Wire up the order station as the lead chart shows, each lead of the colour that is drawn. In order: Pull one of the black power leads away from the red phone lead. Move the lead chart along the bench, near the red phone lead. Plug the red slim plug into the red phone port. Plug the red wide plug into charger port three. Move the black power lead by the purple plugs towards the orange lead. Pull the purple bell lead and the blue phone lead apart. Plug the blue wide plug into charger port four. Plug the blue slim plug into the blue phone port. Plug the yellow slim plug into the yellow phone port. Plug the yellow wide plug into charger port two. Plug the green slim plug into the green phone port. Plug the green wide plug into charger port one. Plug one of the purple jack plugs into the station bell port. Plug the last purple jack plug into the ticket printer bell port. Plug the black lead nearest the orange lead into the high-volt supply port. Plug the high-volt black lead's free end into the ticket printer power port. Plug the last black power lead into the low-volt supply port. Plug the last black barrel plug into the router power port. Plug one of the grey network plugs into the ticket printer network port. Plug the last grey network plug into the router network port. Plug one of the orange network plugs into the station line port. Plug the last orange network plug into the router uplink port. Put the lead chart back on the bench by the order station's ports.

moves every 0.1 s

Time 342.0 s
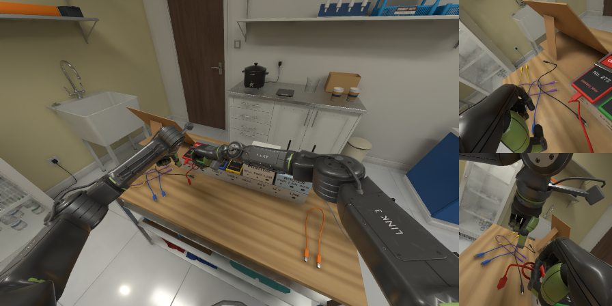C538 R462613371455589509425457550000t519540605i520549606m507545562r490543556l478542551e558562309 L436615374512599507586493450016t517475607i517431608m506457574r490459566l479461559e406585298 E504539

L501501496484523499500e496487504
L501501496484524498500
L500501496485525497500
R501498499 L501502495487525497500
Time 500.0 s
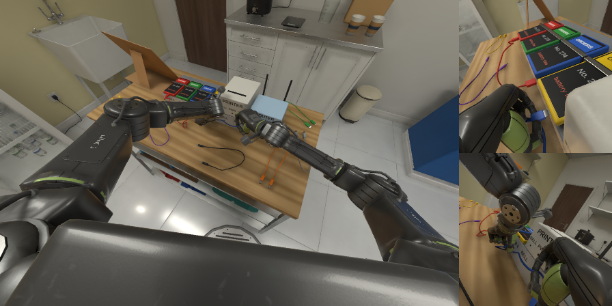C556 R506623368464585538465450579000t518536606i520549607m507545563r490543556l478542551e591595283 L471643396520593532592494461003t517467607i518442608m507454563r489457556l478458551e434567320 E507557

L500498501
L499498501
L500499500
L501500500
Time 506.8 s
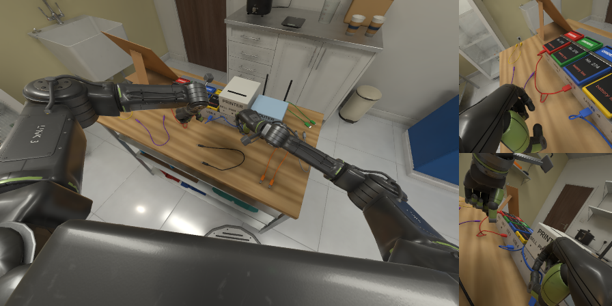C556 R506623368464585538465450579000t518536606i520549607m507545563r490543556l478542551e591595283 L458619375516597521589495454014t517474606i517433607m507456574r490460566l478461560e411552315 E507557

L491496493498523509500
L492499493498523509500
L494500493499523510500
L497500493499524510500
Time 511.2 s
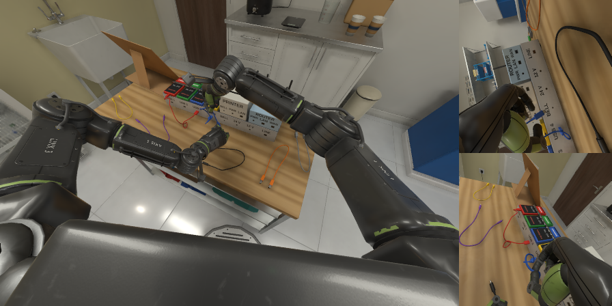C556 R477601369484598493462500593000t518536606i520548607m507545563r490543556l478542551e557567309 L482624359479543588404506474014t517474606i517433607m507456574r490460566l478461560e405561311 E507557

R501497499500488500500 L499500503503501497500
R500497499500488501500 L499501503503501497500
R500497498501489501500 L499501503502501497500
R500497497501489500500 L499500503502500497500
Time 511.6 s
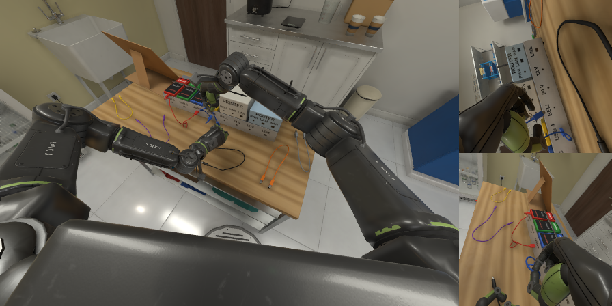C556 R477601369485598491447500585000t518536606i520549607m507545563r490543556l478542551e558567308 L481625361482541589404511475014t517474606i517433607m507456574r490460566l478461560e403563309 E507557

R500497498500488500500 L499500503503500497500
R500497498500488500500 L499501503503501497500
R501498498500489501500 L499501503502501497500
R501498498500490501500 L499500502502500497500
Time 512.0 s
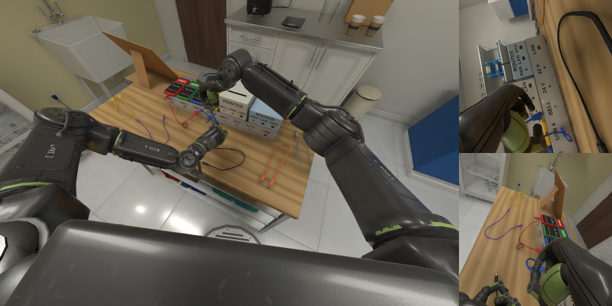C556 R476600369487598488433500574000t518536606i520549607m507545563r490543556l478542551e557567309 L480626363484539591404517476014t517474606i517433607m507456574r490460566l478461560e402565308 E507557

R501498498500492500500 L500500502502500498500
R501497498500495500500 L500500502502501498500
R501498499500497500500 L500499501
L500499501501500499500
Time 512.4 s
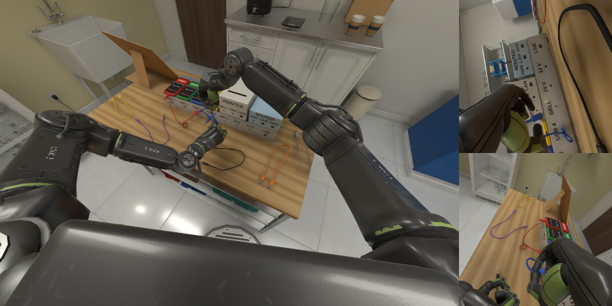C556 R476600369488598487427500569000t518536606i520549607m507545563r490543556l478542551e555566309 L480626364486537592405520478014t517474606i517433607m507456574r490460566l478461560e402566307 E507557

L500499501501500498500
L500500500
L500500500501500499500
hold
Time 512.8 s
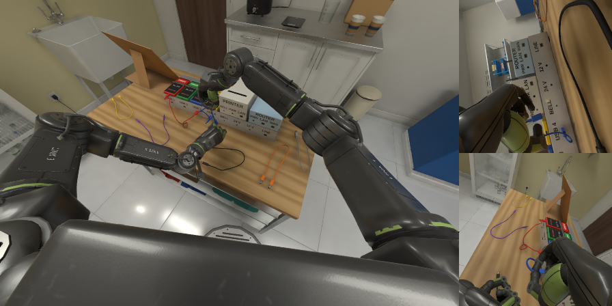C556 R476600369488598487427500569000t518536606i520549607m507545563r490543556l478542551e555566309 L480627365487536592405522478014t517474606i517433607m507456574r490460566l478461560e401567307 E507557

hold
hold
hold
hold
R502498498
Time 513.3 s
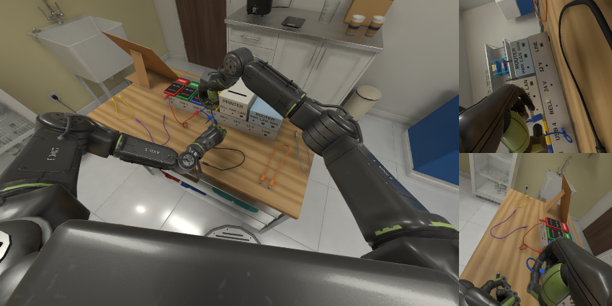C556 R476600369488598487428500569000t518536606i520549607m507545563r490543556l478542551e555566309 L480627365487536592405522478014t517474606i517433607m507456574r490460566l478461560e401568307 E507557

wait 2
R501499498
hold
L501498500
L503496507501500501500e506496505
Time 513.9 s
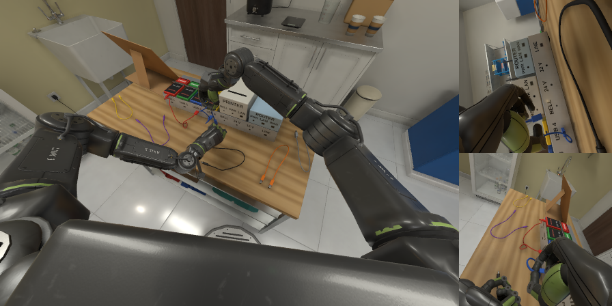C556 R477600368488598487428500569000t518536606i520549607m507545563r490543556l478542551e556566309 L480626365487536592405522478014t517474606i517433607m507456574r490460566l478461560e401567307 E507557

L506495514e510494508
L507495518501500501500
L506494519502500502500
L503495516
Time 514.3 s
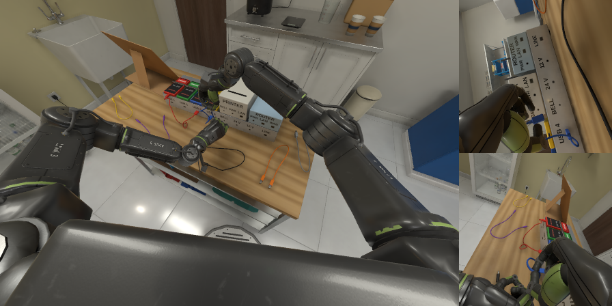C556 R477600368488598487428500569000t518536606i520549607m507545563r490543556l478542551e556566309 L482625373486534593405521478014t517474606i517433607m507456574r490460566l478461560e405566310 E507557

L500497512
L498497510
L498497509
L499498505
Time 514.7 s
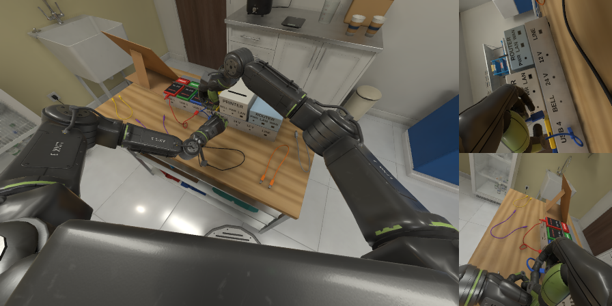C556 R477600368488598487428500569000t518536606i520549607m507545563r490543556l478542551e556566309 L481624378486533593405520478014t517474606i517433607m507456574r490460566l478461560e406565310 E507557

hold
hold
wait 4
L502499498
hold
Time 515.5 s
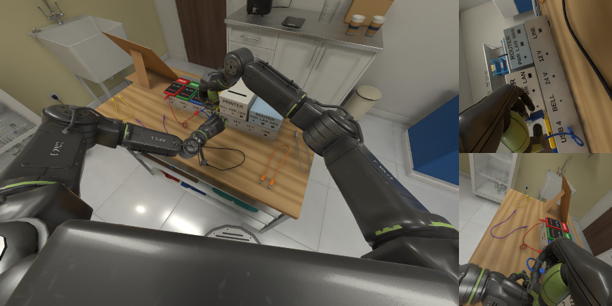C556 R477600368488598487428500569000t518536606i520549607m507545563r490543556l478542551e556566309 L481624378486533593405520478014t517474606i517433607m507456574r490460566l478461560e406565310 E507557

L501498499
hold
Lt501495500i501505500
hold
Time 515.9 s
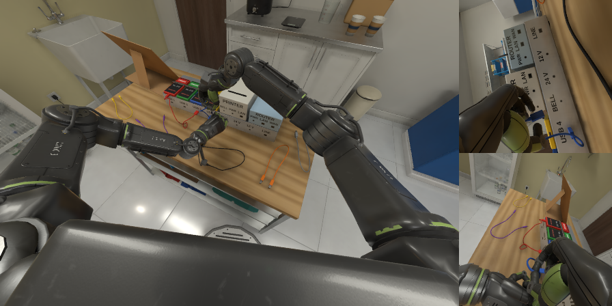C556 R477600368488598487428500569000t518536606i520549607m507545563r490543556l478542551e556566309 L481624378486533593405520478011t517471606i518435607m507456574r490460566l478461560e406565310 E507557

Li500505500
Lt500498500i500505500
hold
Lt500498500i501505500
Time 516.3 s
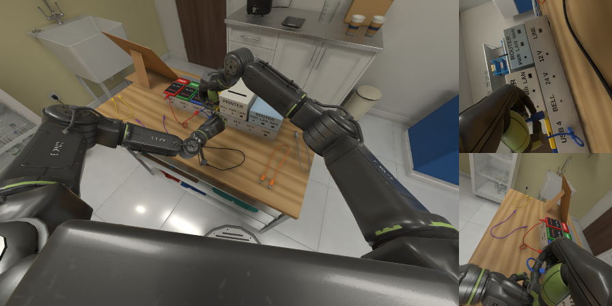C556 R477600368488598487428500569000t518536606i520549607m507545563r490543556l478542551e556566309 L481624378486533593405520478005t518468606i518441608m507456574r490460566l478461560e406565310 E507557

Lt500497500i501505500
Lt500497500i501505500
Lt500499499i500501499
Lt500497497i500503497m500500497r500500497l501500498
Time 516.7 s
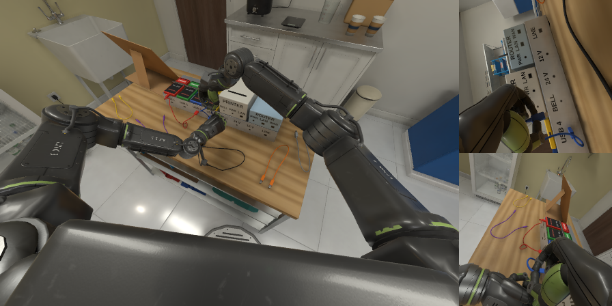C556 R477600368488598487428500569000t518536606i520549607m507545563r490543556l478542551e556566309 L481624378486533593405520478003t517467607i519443608m507456574r490460566l478461560e406565310 E507557

Lt501494496i501505495l501500497
Lm500500497r500500497
Lt500494498i501507497m500500497r500500497l501500497
Lt500495498m500500497r500500497
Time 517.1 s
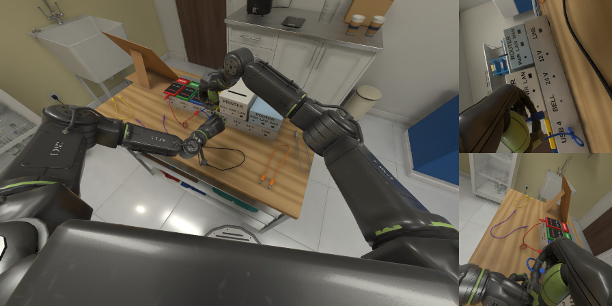C556 R477600368488598487428500569000t518536606i520549607m507545563r490543556l478542551e556566309 L481624378486533593405520478001t518466606i518442607m507456570r490460562l479461556e406565310 E507557

Lm500500497r500500497l500500498
Ri502491493 Lm500500497r500500497l500500498
Rt500505497i501498496m499500502r500499502l500499501
Rt499496500i498511500m499499507r500499504l501499503 Lm500500497r500499498l500499498
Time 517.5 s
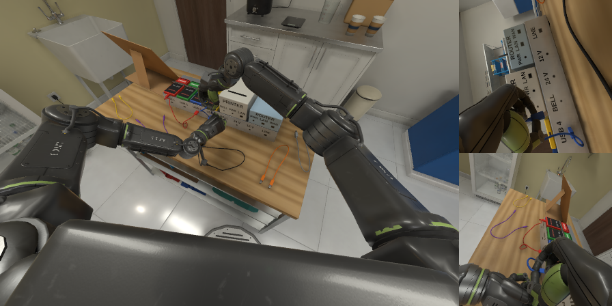C556 R477600368488598487428500569000t518537605i520550607m506545564r490542557l478541552e556566309 L481624378486533593405520478001t518466606i518443608m507456566r490460559l479461554e406565310 E507557

Rt499489502i497519501m500499508r500497507l501498507
Rt500488501i497519501m500500506r500498507l501498506 Lm500500497r500499498l500499498
Rt500491500m500500502r500499505
Ri500504500m500499504r500500502l500500502
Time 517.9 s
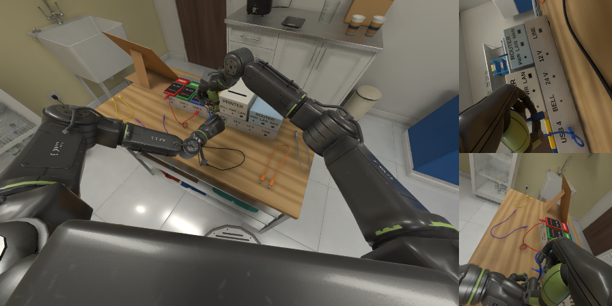C556 R477600368488598487428500569017t517525606i517570608m506544571r490540565l479539558e556566309 L481624378486533593405520478001t518466606i518443608m507456563r490459557l478459552e406565310 E507557

Rr500500502 Lm500499499r499498499l500499499
R501497499i500499500l500500501
R502491499
R503485500
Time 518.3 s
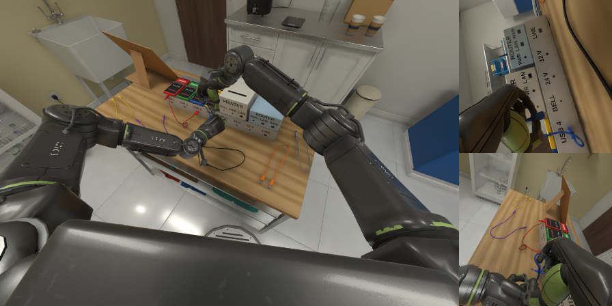C556 R477598369488598487428500569017t517524606i517570608m506543574r490540566l479539559e556566309 L481624378486533593405520478002t518466606i518443608m507455562r490458556l478458551e406565310 E507557

R503481501e500487502
R503480501e499485503
R503482501e499487502
R503485500e499489502
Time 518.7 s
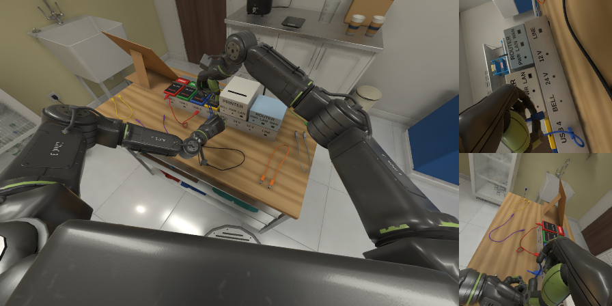C556 R478590370488598487428500569017t517524606i517569608m506543574r490540566l479539559e556560310 L481624378486533593405520478002t518466606i518443608m507455562r490458556l478458551e406565310 E507557

R502490499e499493501
Re500496500
hold
hold
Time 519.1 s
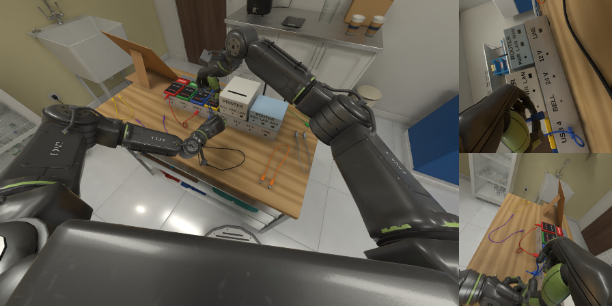C556 R478589370488598487428500569017t517524606i517569608m506543574r490540566l479539559e556558310 L481624378486533593405520478002t518466606i518443608m507455562r490458556l478458551e406565310 E507557

R507493496 Lt501493497i502510495m500500501
R514487493t500505500i500495500 Lt502486493i503515491m500501502r500500501l501500501
R521488491498503502500 Lt503481489i505519486
R526494490494507504500 L501497498499500500500i504519486m499500500r500499500
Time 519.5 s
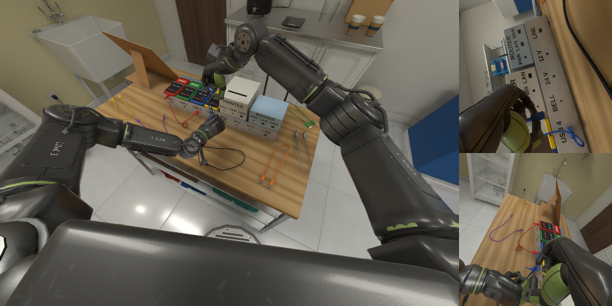C556 R484585367486598485430500571011t517528606i517565608m506543574r490540566l479539559e562557310 L481624378486534593405520478001t518466606i519444607m507456564r490458557l479458552e406565310 E507557

R530501491491510506500t500499500i500499499 L499494499495499499500t503479488i505520486m500499499
R533506491489512508500t500504498i501494497m500500498r500501498l500500499 L496489500490497498500i504519487l500500499e495483501
R533510491487514509500t500499500i500498500m500500499r500501500l501500500 L494485501484495497500r500500499e494472502
R532512491486515509500t500505498i501494498m500500498r500500498l500500499 L492481501479494497500e495464502
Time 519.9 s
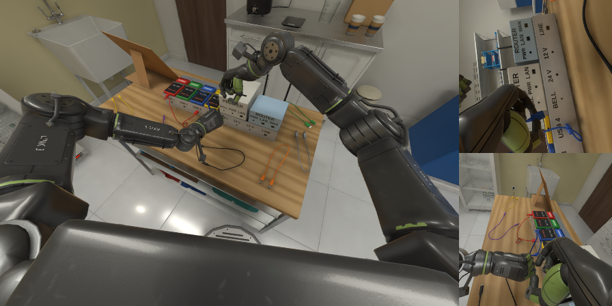C556 R497588363470592473445507583008t517530605i518562607m506543573r490541565l479539559e576564306 L479620378483551584407519470001t518465606i519444607m507455563r490457556l478458551e403558311 E507557

R529513491485515509500t500499501i499503501m500500501r500500501l500500501 L491478501476493496500e495458501
R526513492485516509500i499503501 L490478500475493495500
R521514492485516509500i499504502 L489478501474492495500e503455499
R517514493485516509500 L489478502474491495500e508455499
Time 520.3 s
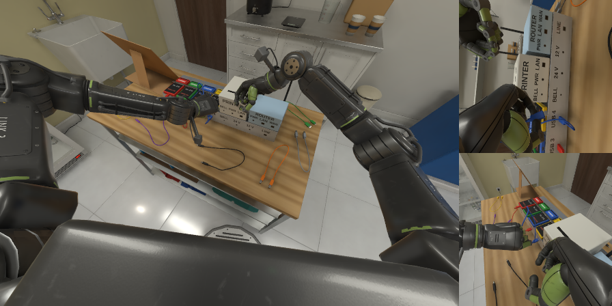C556 R506594360451579464465520591009t517529606i518564608m507543574r490540566l479539560e586571300 L473612378480579558412511454001t518465606i519444607m507455563r490457556l478458551e402539310 E507557

R512514493486515509500 L490479502475490494500e511460499
R508513494486514508500 L489480501478488494500e512464498
R505513494486514508500 L488481501481484493500e507476497
R504514493485515508500 L487483501484480492500e498495497
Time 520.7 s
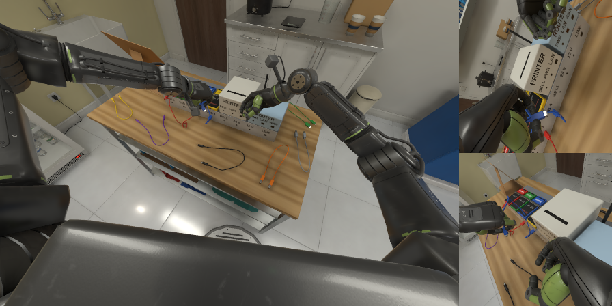C556 R509600357433563461482536591009t517529606i518564608m507543574r490540566l479539560e591578295 L468604379481594527424503435001t518465606i519444607m507455563r490457556l478458551e405525309 E507557

R502514493485516509500 L487487500490477492500e490509497
R500514494485516509500 L487492500497475493500e488518498
R498514493485515508500 L488495500501473495500
R498514493484515508500 L489496500504473496500
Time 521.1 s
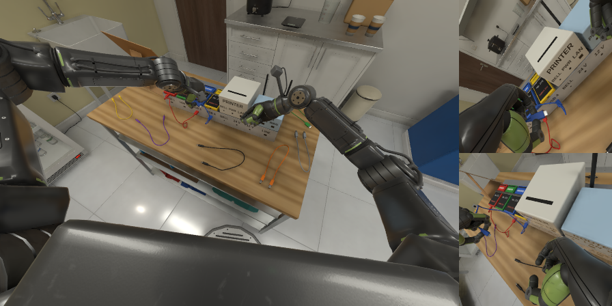C556 R508606355417545467497556583009t517529606i518564608m507543574r490540566l479539560e594584290 L463601379483597516454506411001t518465606i519444607m507455563r490457556l478458551e400530307 E507557

R497514494484515508500 L492496500506473496500
R495514493485515508500 L494497500505474496500
R496509495490510505500 L497498499503483497500
R499503498496504502500 L499498499502493499500
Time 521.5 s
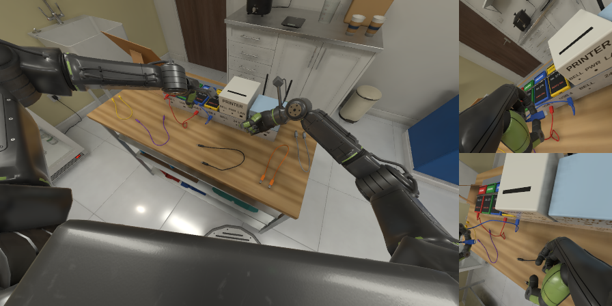C556 R506610354408532475505570571009t517529606i518564608m507543574r490540566l479539560e594589286 L460600379483597517484514402001t518465606i519444607m507455563r490457556l478458551e401532308 E507557

R499499499
hold
hold
hold
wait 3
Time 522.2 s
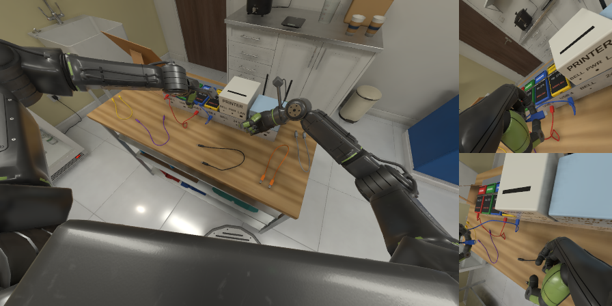C556 R506610354408532475505570571009t517529606i518564608m507543574r490540566l479539560e594589286 L460600379482597517484514402001t518465606i519444607m507455563r490457556l478458551e402532309 E507557

R495505497493506504500 L498498499502489498500
R490511494486513507500 L495498499504478496500e513501508
R487514493484515508500 L496499499505474496500
R486514494484515508500 L496499499505473496500
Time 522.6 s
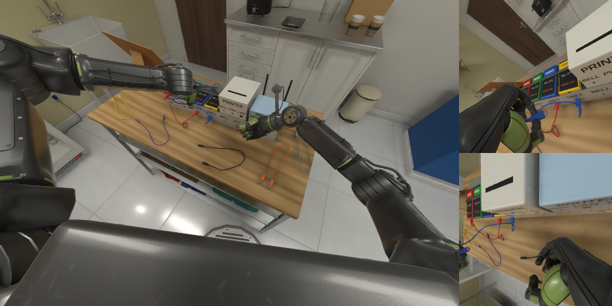C556 R502614352403521485509581558009t517529606i518564608m507543574r490540566l479539560e592593284 L459600379483597517510519402001t518465606i519444607m507455563r490457556l478458551e405532311 E507557

R481514494484515508500 L496501499505473496500
R476513495484515507500 L496502499505473496500
R472513495484515507500 L496503499505474496500e522506511
R469513495484515508500 L496505499505474496500e521507510
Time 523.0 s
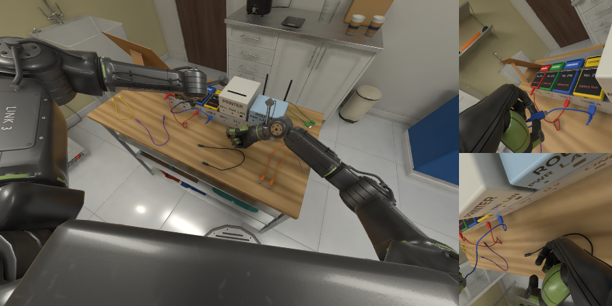C556 R491620351400509505510594534009t517529606i518564608m507543574r490540566l479539560e586599282 L457602379483597517549523416001t518465606i519444607m507455563r490457556l478458551e413535315 E507557

R467512496484515508500 L495508499505474495500e519511509
R466512496484514507500 L493512500505474494500
R469510496486512506500 L488518502507476491500
R472508497488511505500 L483524504509480487500
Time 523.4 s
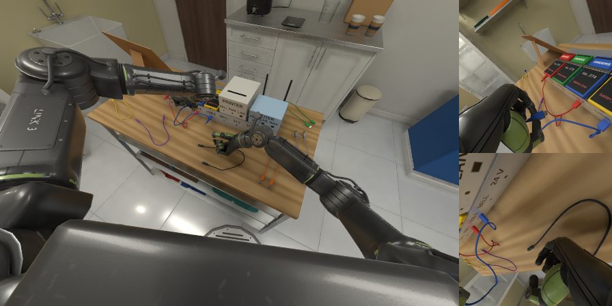C556 R477625350403501524504599510009t517529606i518564608m507543574r490540566l479539560e575605282 L454607380486597519579522443001t518465606i519444607m507455563r490457556l478458551e418541318 E507557

R478506498491509504500 L477531506512485483500
R484504498494506503500 L474536508514490481500e473523489
R492502498497503501500e494500502 L481536511512495484500
L490532514508497489500
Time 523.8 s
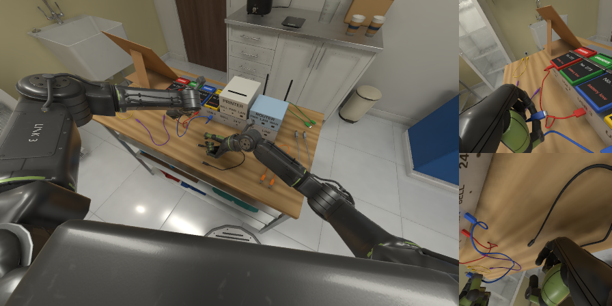C556 R470627350406500533500600500009t517529606i518564608m507543574r490540566l479539560e569608281 L445623385506593535591509460001t518465606i519444607m507455563r490457556l478458551e410551315 E507557

L499523514504498494500t504479487i504519488
L505514512
L505505506
hold
